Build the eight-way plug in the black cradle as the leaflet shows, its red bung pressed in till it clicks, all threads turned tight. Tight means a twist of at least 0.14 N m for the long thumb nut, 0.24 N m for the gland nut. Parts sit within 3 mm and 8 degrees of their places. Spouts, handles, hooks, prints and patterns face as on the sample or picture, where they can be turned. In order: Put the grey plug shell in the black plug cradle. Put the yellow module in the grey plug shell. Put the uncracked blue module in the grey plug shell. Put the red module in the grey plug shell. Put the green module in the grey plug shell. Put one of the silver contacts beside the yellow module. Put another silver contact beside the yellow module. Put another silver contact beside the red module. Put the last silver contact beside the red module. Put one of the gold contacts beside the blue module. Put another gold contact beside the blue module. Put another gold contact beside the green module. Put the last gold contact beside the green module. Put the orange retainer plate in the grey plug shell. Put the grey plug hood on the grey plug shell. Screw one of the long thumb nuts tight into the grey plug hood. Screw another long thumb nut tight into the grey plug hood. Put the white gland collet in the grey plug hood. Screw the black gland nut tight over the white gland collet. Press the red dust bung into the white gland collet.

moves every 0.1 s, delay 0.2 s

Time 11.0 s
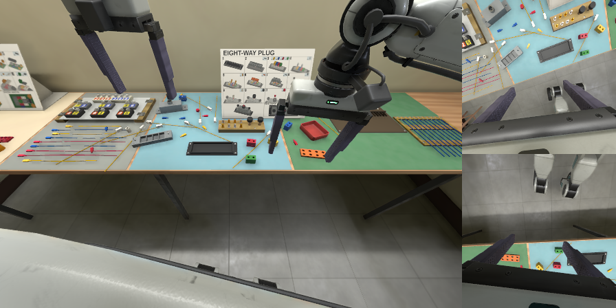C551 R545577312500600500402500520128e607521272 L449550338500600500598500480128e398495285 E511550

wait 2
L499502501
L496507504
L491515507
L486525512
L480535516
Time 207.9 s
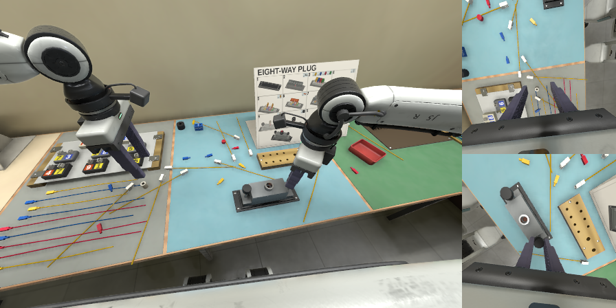C551 R547605308500600500558500582025e618533284 L441589311500600500518500402061e384512263 E494550

R500502500500552500500
R500502500500551500500
R500502500500551500500
R500502500500552500500
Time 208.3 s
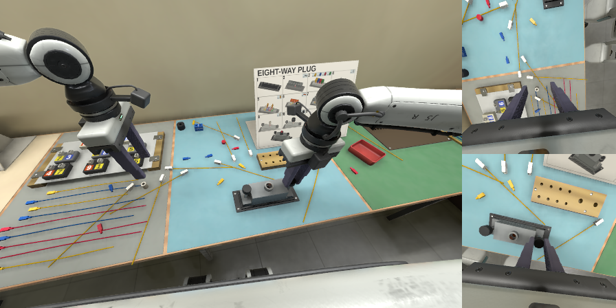C550 R547605308500600500599500517025e618532285 L441589311500600500518500402061e384512263 E494550

R500502500500552500500e502498499
R500502500500552500500
R500502500500552500500
R500502500500552500500
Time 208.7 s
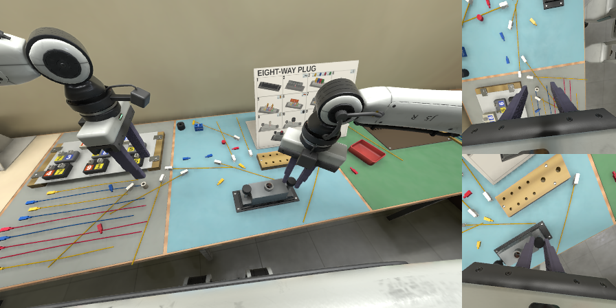C550 R547605308500600500582500443025e618533284 L441589311500600500518500402061e384512263 E494550

R500502500500549500500
R500502500500538500500e500499500
R500501500500525500500
R500501500500512500500
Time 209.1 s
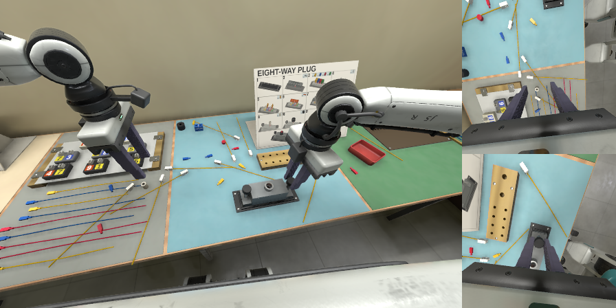C550 R547605308500600500520500402025e618533284 L441589311500600500518500402061e384512263 E494550

R500501500500504500500
hold
hold
R500501500500499500511
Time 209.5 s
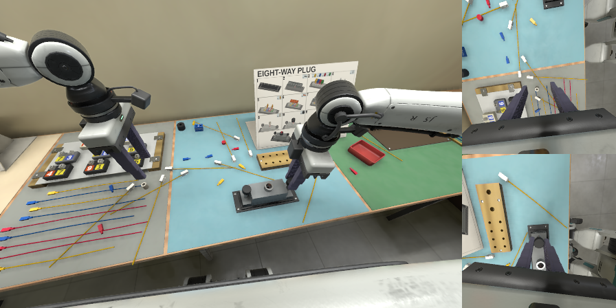C550 R547605308500600500496500400025e618533284 L441589311500600500518500402061e384512263 E494550

R500500500500498500500
R500500500500491500500
R500500500500482500500
R500500500500468500500
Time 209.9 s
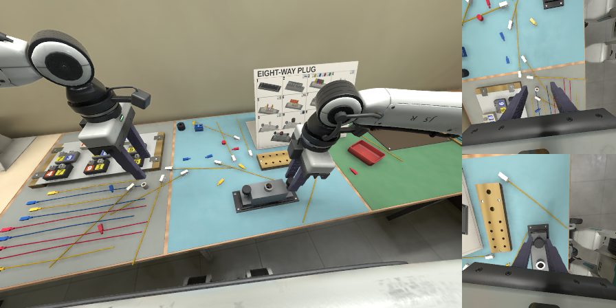C551 R547605308500600500499500400036e618533284 L441589311500600500518500402061e384512263 E494550

R500500500500455500500
R500500500500449500500e500499500
R500500500500448500500
R500500500500448500500
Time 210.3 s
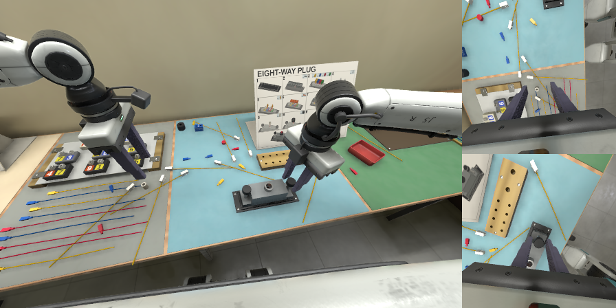C551 R547605308500600500550499413036e618534284 L441589311500600500518500402061e384512263 E494550

R500500500500448501500e500497499
R500500500500449501500
R500499500500449500500
R500500500500448500500
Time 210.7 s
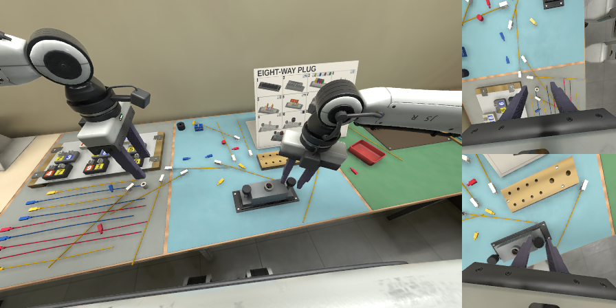C551 R547605308500600500597500474036e618533284 L441589311500600500518500402061e384512263 E494550

R500500500500448500500
R500500500500448500500
R500500500500448500500e500498500
R500500500500448500500
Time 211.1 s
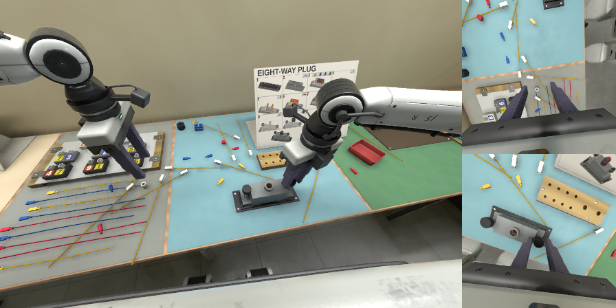C551 R547605308500600500587500549036e618533284 L441589311500600500518500402061e384512263 E494550

R500500500500448500500
R500500500500448500500
R500500500500449500500
R500500500500449500500e501497499
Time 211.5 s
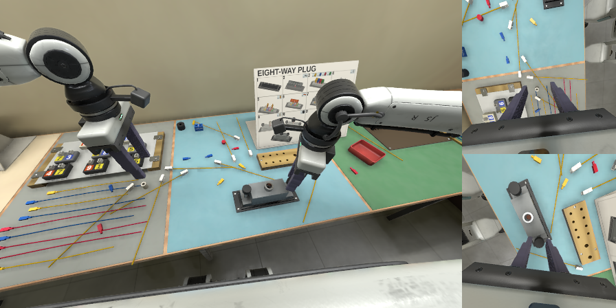C550 R547605308500600500527500596036e618533284 L441589311500600500518500402061e384512263 E494550

R500500500499448500500
R500500500499448500500
R500500500500448500500
R500500500500448500500
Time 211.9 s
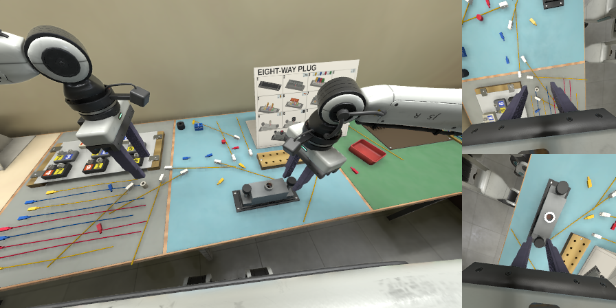C551 R547604308500600500451500587036e618532284 L441588311500600500518500402061e384511263 E494550

R500500500500448500500e500498500
R500500500500449500500
R500500500500449500500
R500501500500448500500
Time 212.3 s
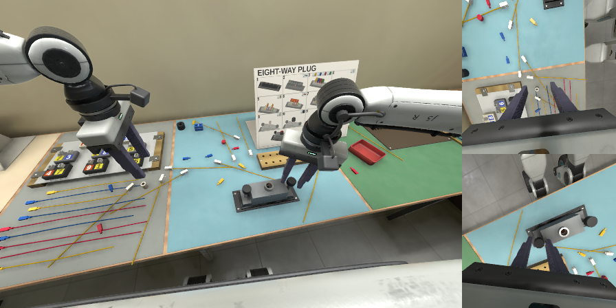C551 R547605308500600500404500528036e618534284 L441589311500600500518500402061e384512263 E494550

R500500500500448500500
R500500500500448500500e500499500
R500500500500450500500
R500500500500462500500
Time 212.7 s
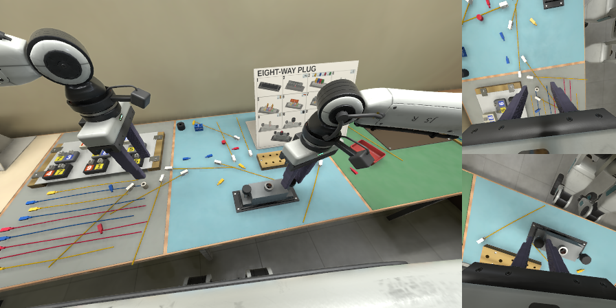C551 R547605308500600500412500452036e618534284 L441589311500600500518500402061e384512263 E494550

R500500500500476500500
R500500500500488500500
hold
hold
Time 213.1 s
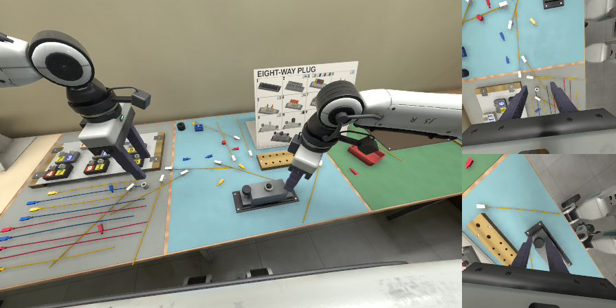C551 R547605308500600500446500416036e618535284 L441590311500600500518500402061e384512263 E494550

R500500500500501500464
R500500500500502500500
R500501500500509500500
R500501500500518500500
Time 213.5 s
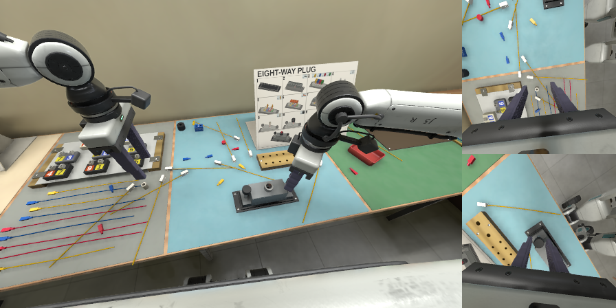C551 R547606308500600500447500416036e618535284 L441589311500600500518500402061e384512263 E494550

R500501500500532500500e499496500
R500501500500545500500
R500501500500551500500
R500501500500552500500
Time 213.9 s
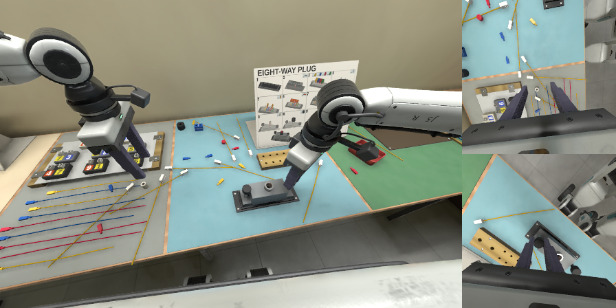C550 R547604308500600500420500440025e618533284 L441588311500600500518500402061e384511263 E494550

R500501500500551500500
R500501500500551500500
R500501500500552500500e500497500
R500501500500552500500
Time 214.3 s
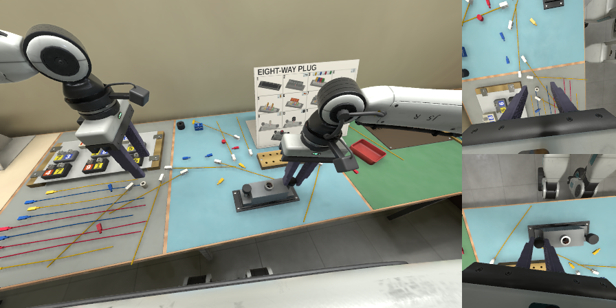C550 R547604308500600500401500514025e618533284 L441588311500600500518500402061e384511263 E494550

R501501500500552500500
R501501500500552500500
R501501500500552500500
R501501500500552500500e500499500
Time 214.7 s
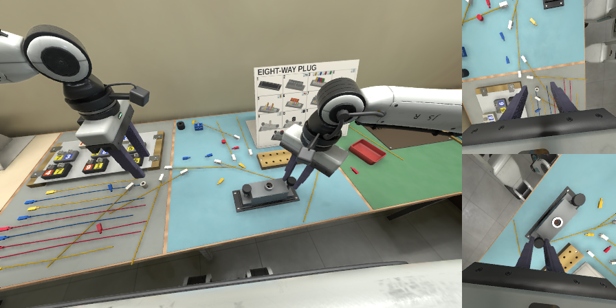C550 R547604308500600500439500580025e618533284 L441588311500600500518500402061e384511263 E494550

R501501500500552500500
R500501500500551500500
R500501500500551500500
R500501500500552500500e500499500
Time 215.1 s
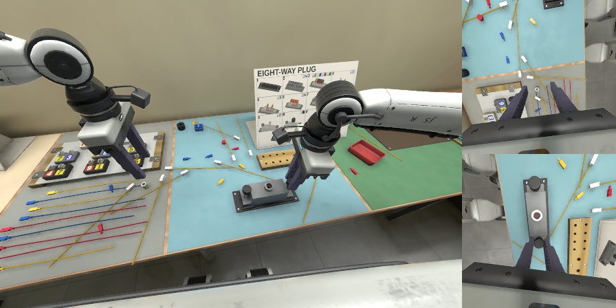C550 R547605308500600500513500599025e618534284 L441589311500600500518500402061e384512263 E494550

R500501500500552500500
R500501499500552500500
R500501499500552500500e500500500
R500501499500552500500
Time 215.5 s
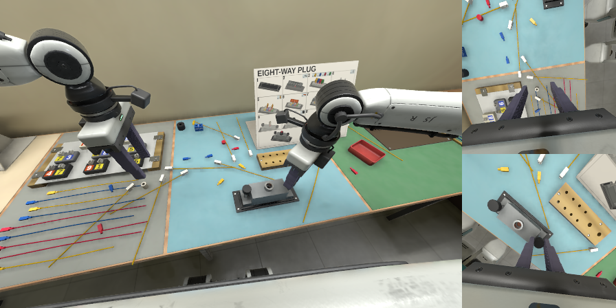C550 R547605308500600500579500562025e618534284 L441589311500600500518500402061e384512263 E494550

R500501499500551500500
R500501499500551500500e499497500
R500501499500552500500
R500501499500552500500
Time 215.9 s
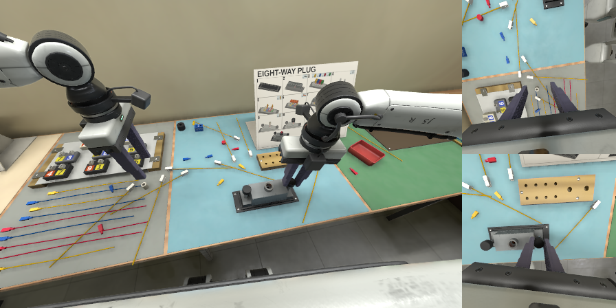C550 R547606308500600500599500489025e618534284 L441589311500600500518500402061e384512263 E494550

R500501499500552500500
R500501499500552500500
R500501499500551500500
R500501500500549500500e500498500
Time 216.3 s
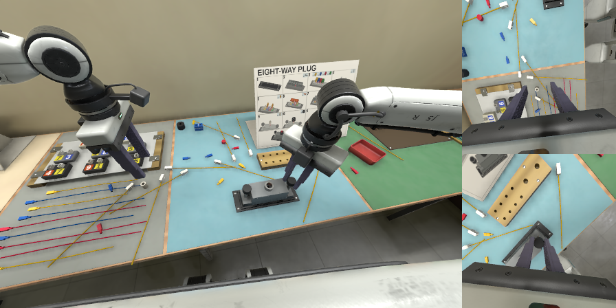C551 R547605308500600500562500422025e618533284 L441588311500600500518500402061e384511263 E494550

R500501500500538500500
R500501500500525500500
R500501500500512500500
R500501500500504500500
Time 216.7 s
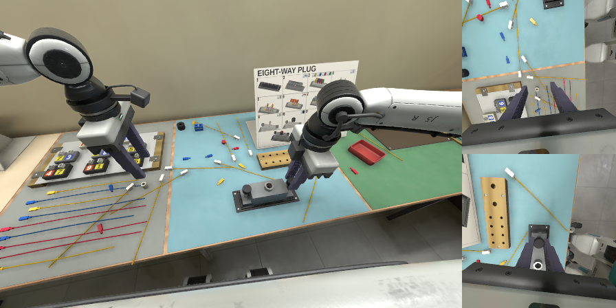C550 R547605308500600500504500400025e618533284 L441589311500600500518500402061e384512263 E494550

hold
hold
R500500500500499500511
R500499500500498500500
R500499500500491500500
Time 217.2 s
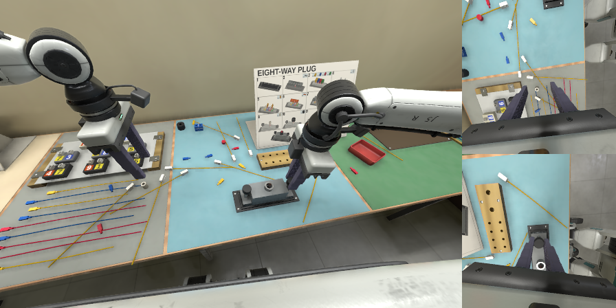C550 R547605308500600500496500400025e618533284 L441589311500600500518500402061e384512263 E494550

R500499500500482500500
R500499500500468500500
R500500500500455500500
R500500500500449500500e498499501
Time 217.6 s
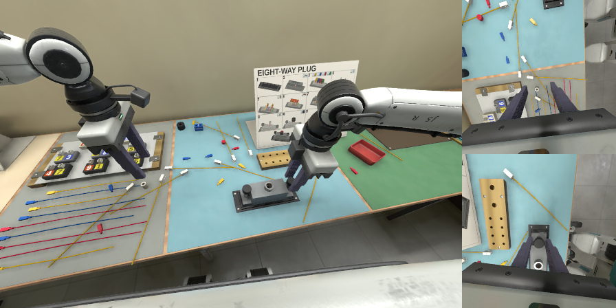C551 R547605308500600500510500400036e618533284 L441589311500600500518500402061e384512263 E494550

R499500500500448500500
R499500500500448500500
R500500500500448500500e500498500
R500500500500448500500
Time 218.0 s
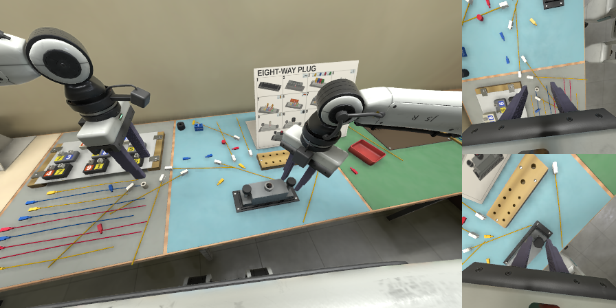C550 R547605308500600500573500432036e618533284 L441589311500600500518500402061e384512263 E494550

R500500500500449500500
R500500500500449500500
R500500500500448500500
R500500500500448500500e502499499
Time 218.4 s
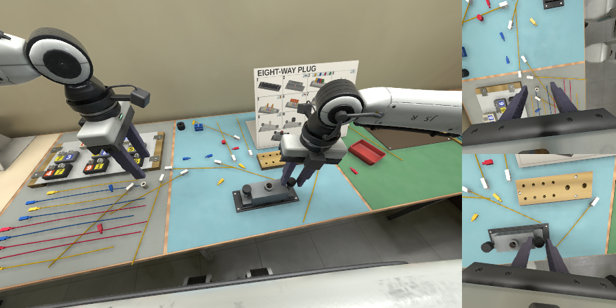C550 R547605308500600500600500503036e618533284 L441589311500600500518500402061e384512263 E494550

R500500500500448500500
R500500500500448500500
R500501500499448500500
R500500500500448500500e501498499
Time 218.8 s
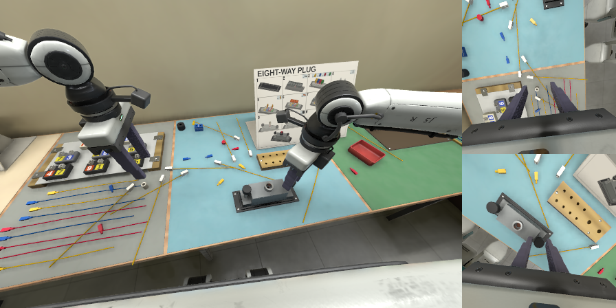C550 R547605308500600500569499573036e618534284 L441589311500600500518500402061e384512263 E494550

R500500500500449500500
R500499500500449500500
R500500500499448500500
R500501500499448500500e501500500
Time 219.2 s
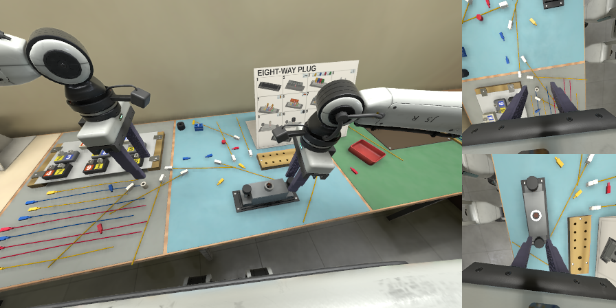C551 R547605308500600500498500600036e618533284 L441589311500600500518500402061e384512263 E494550

R500500500500448500500
R500500500500448500500
R500500500500448500500e499498500
R500500500500448500500
